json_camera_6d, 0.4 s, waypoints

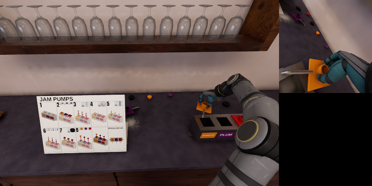R 363 64 716, 4 83 56, -39 -51 77, 26, tips 13 19 104, 19 56 105, 3 58 105. Base. Camera 662, 0 -78 -63
{"arm": {"position": [0.363, 0.064, 0.716], "rotation": [-0.919, 0.251, -0.303, -0.392, -0.506, 0.769], "gripper": 0.026, "thumb": [0.013, 0.019, 0.104], "index": [0.019, 0.056, 0.105], "middle": [0.003, 0.058, 0.105]}, "base": [0.000, 0.000, 0.000]}

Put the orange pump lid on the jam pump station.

{"arm": {"position": [0.363, 0.099, 0.673], "rotation": [-0.716, 0.436, -0.545, -0.694, -0.357, 0.625], "gripper": 0.011, "thumb": [0.014, 0.033, 0.101], "index": [0.018, 0.047, 0.102], "middle": [0.003, 0.053, 0.104]}, "base": [0.000, 0.000, 0.000]}
